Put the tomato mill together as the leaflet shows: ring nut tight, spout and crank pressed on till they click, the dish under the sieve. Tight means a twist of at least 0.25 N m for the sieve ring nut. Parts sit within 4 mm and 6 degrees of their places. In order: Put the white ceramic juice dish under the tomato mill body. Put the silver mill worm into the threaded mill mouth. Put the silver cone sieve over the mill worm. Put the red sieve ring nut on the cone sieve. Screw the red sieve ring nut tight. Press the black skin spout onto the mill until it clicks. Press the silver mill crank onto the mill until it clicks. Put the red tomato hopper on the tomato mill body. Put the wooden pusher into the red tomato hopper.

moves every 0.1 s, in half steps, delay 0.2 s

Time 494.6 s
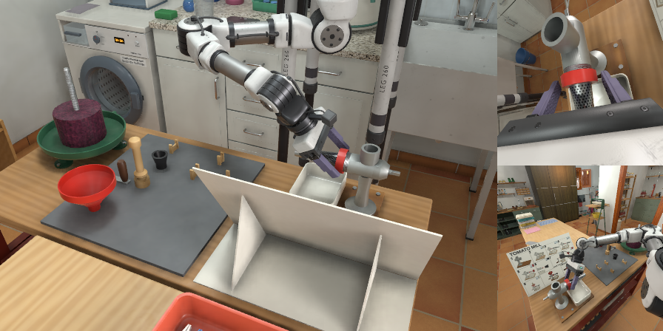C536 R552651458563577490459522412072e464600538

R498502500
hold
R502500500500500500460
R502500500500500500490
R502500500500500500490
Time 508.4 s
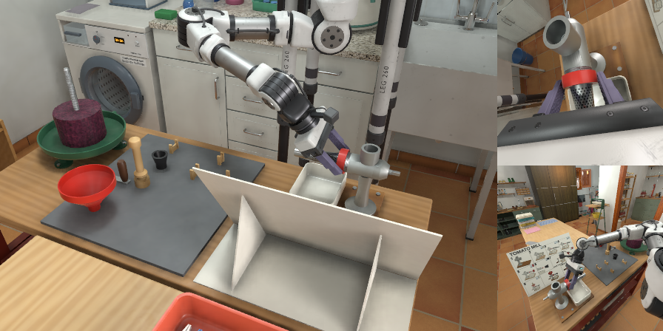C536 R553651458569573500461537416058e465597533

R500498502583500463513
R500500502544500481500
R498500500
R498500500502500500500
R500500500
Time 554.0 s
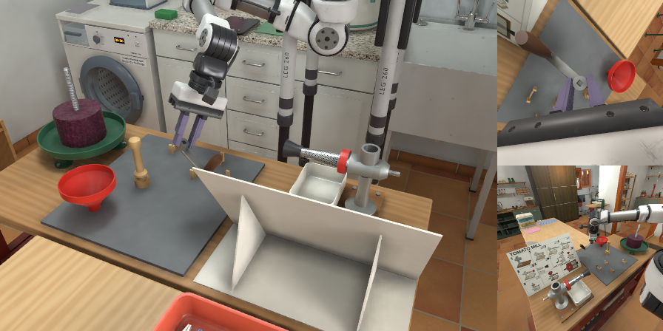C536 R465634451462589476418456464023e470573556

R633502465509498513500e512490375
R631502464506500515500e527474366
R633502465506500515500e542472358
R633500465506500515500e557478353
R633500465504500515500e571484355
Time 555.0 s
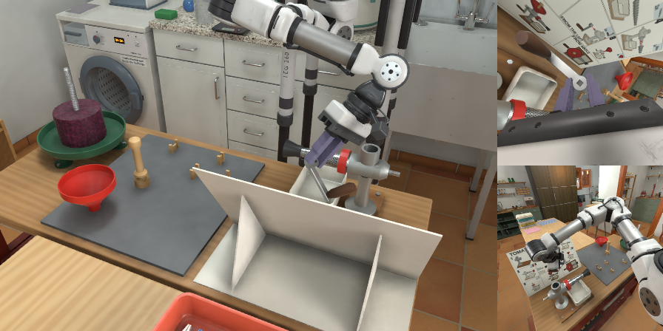C536 R530635434440579485432440457023e491567489

R637508485508498517500
R633510495514498520500e653506427
R627516512522496521500e661500446
R620520528528496523500e665492466
R594524537532498522500e649492485
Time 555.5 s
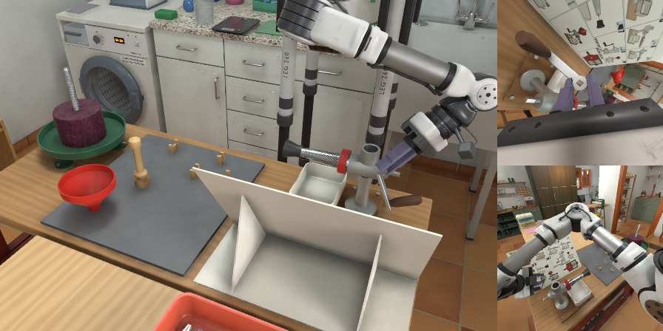C536 R569637429427568491444433450023e527568464

R568524540532500522500e625492498
R536536536530500523500e602506502
R513546526523500525500e591518500
R500544514516500522500e568520502
R497534506510500517500e550520502
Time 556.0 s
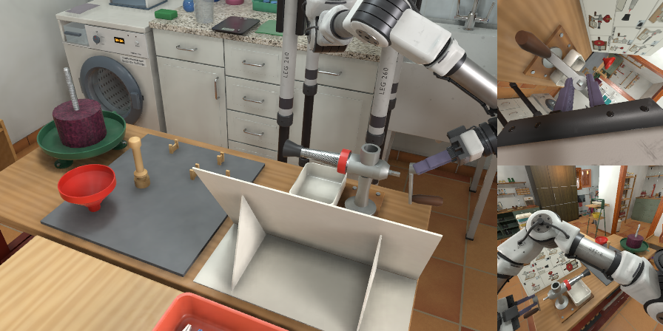C536 R587644439414550507459439432023e562567460

R496520504505500511500e528516499
R498510502504500504500e512508499
hold
hold
hold
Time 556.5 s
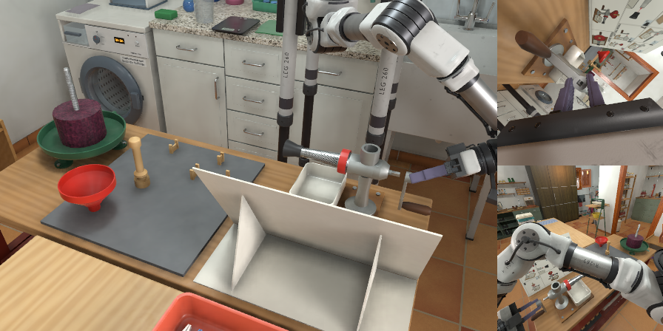C536 R587651440409540510466440428023e574571460

R496498502
R494498503500498502500
R491498505
R489500505
R489500505
R489500505
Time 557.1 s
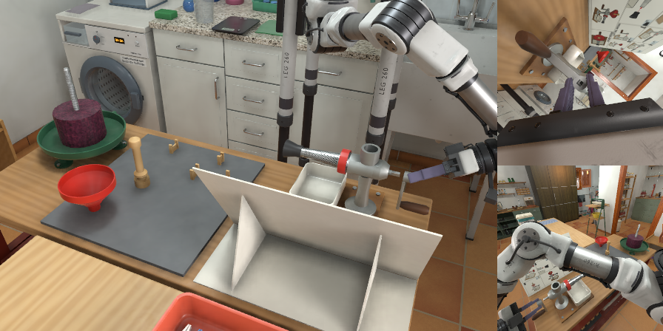C536 R586650440408539509467439428023e573571460

R489498505
R489500505
R491500505
R491500505
R489500505
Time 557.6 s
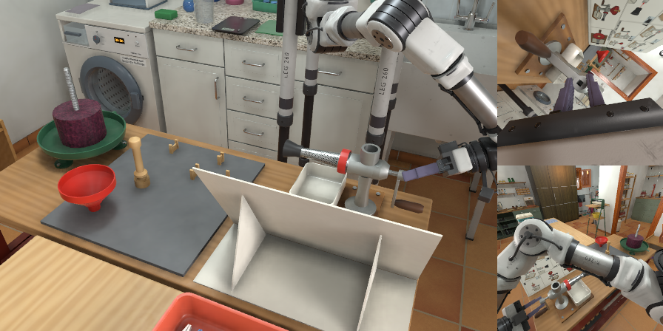C536 R583650442408539509467440428023e571570460

R489500505
R489500505
R489500505
R489500505
R492500503
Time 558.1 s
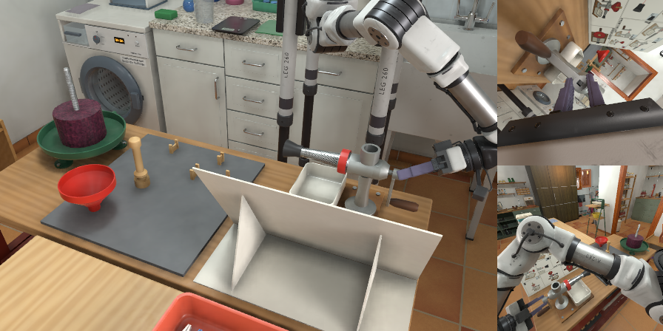C536 R580650443409539509467440428023e569568460

hold
hold
R502502498
R508502497
R508502497500498500500
hold
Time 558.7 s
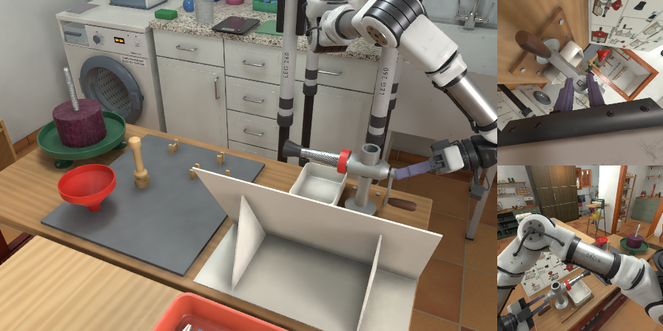C536 R579650443409539510466439428023e568568460

hold
R502500498500500500500
R500500500500500500525
hold
hold
hold
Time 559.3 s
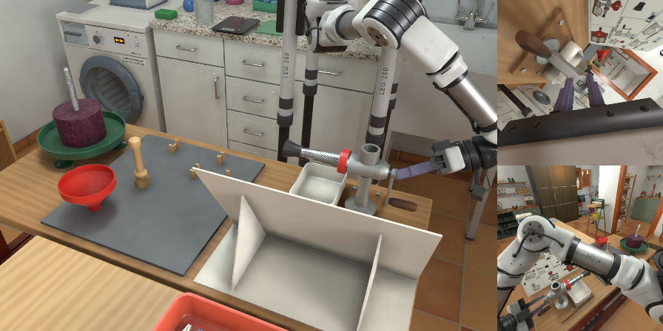C536 R580650443408539509467439428023e569569460

hold
hold
hold
hold
R514486498
R527472497500500498500
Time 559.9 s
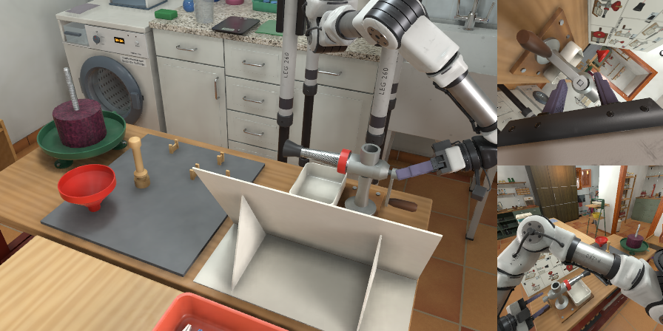C536 R580650443408539509467439428048e569568460

R523464497504500486500
R506466497511500473497
R489460495517500456500e403462507
R475454493523500442500e360468510
R457450493525500436500e335482520
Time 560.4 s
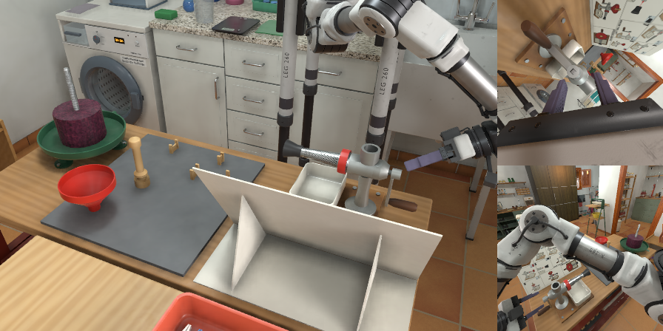C536 R584643442414550511460448425048e566563462

R446450494525498438497e335490534
R432452496523496442500e336512540
R418456497522494448500e345518551
R402466497519492454500
R391476500515492459496
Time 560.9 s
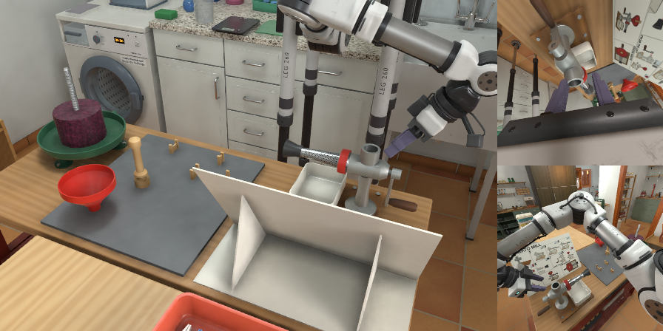C536 R571630441451584524445492417042e527559468

R383486503510492469500
R375494506505492474500
R370504507502492480500
R368514507498492486496
R368520507495492491500
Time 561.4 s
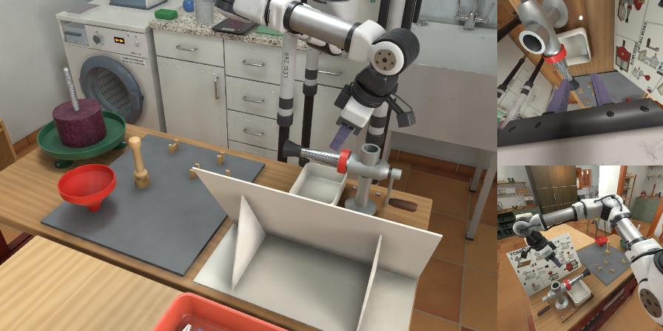C536 R541626441477593530453516413038e495564487

R368522511495492493500
R366522511492492495500
R366524511491494495496
R366524511490494497500
R366522511492492497500
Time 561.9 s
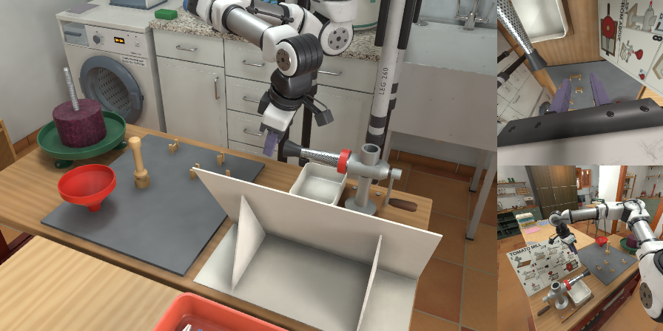C536 R506631444483596524461516409030e477571509

R366520511492492497500
R366520511490494497500
R368520513491494495500
R367520515491492495500
R367520517491492495500
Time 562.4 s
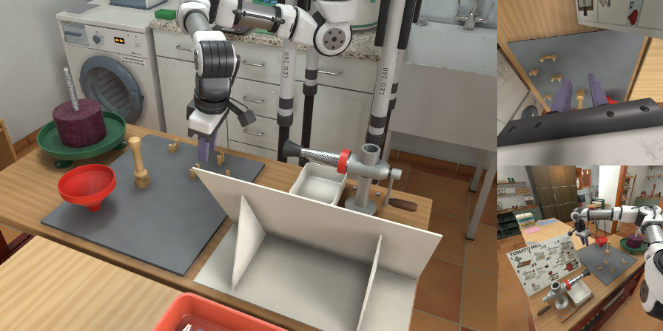C536 R471637447486598515467510406030e469578526

R367522521491494495500
R371524524491494495500
R372526530491494495500
R377528538492496495500
R382530549493498493500
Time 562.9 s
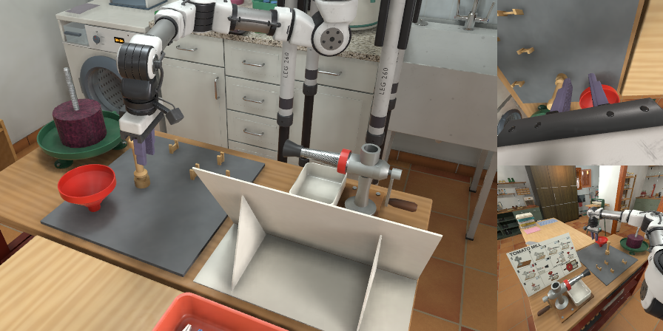C536 R437643453492599507473504404030e466585535

R395532559493498493500
R408532566495498493500
R435528557497498494500
R461518540498500496500
R484510520
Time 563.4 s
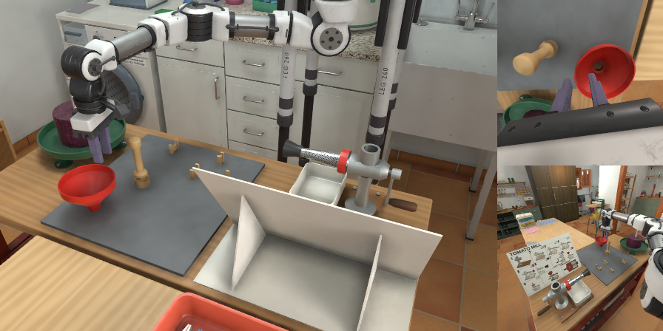C536 R410651467499600501475501403030e465593539

hold
hold
hold
hold
R500522498
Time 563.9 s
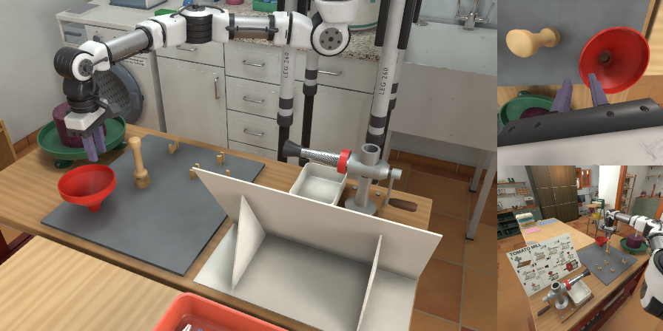C536 R407653471500600501475501403030e465595540

R500546498
R500554500
R500546500
R500526500
hold
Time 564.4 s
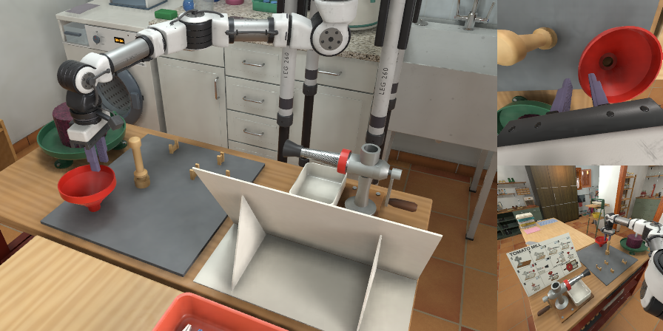C536 R407661471500600501475501403030e464598540

hold
R500500500500500500470
hold
hold
hold
hold
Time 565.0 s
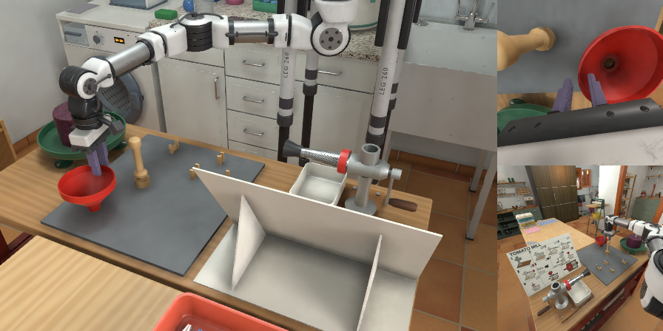C536 R407663471500600501475501403020e464600540

hold
hold
hold
R500478500
R502454498500500500500
R513442493
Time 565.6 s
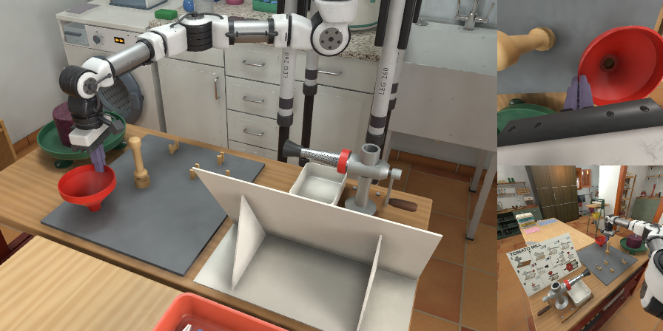C536 R407663471500600500475500403001e464600540

R530444485498502502500
R563448473494504501500
R597452465492506501500
R621454465492506501500
R630454470494506501500
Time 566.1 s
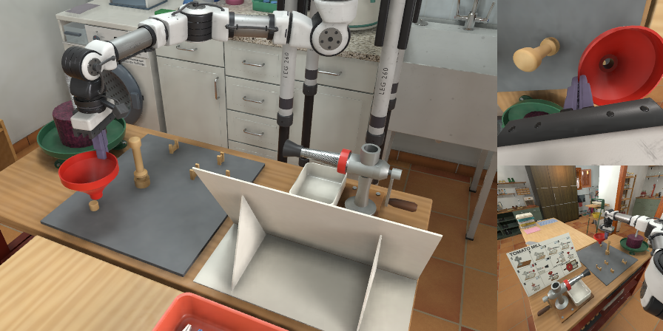C536 R413650468499600498474498403001e465593543

R637454477496506500500
R640458486496506498500
R642460494498506498500
R641462498498506498500
R643464502500506498500
